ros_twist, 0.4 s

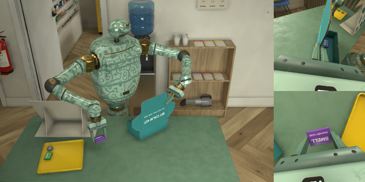R 407 -393 875, 16 -3 -99, -12 -99 1, 69. L 504 80 992, 0 -83 -55, -100 0 0, 2. Base. Camera 1693 -1036 2002, -70 52 -49, 60 80 -3

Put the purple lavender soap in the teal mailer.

right_twist: {linear: {x: 0.053, y: 0.303, z: 0.049}, angular: {x: 0.00, y: 0.00, z: 0.08}}
right_gripper: {position: 0.067}
left_twist: {linear: {x: 0.000, y: 0.000, z: 0.000}, angular: {x: 0.00, y: 0.00, z: 0.00}}
left_gripper: {position: 0.000}
cmd_vel: {linear: {x: 0.000, y: 0.000}, angular: {z: 0.000}}
